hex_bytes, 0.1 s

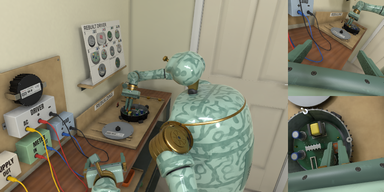R -86 625 1220, -18 87 -45, -93 -1 36, 11. L -125 530 619, -16 19 97, 98 -10 18, 110. Base. Camera 677, 1 40 92, 100 -3 0

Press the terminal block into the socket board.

7F07FE81E7F57FC80AFF1800800800800800800000800800800
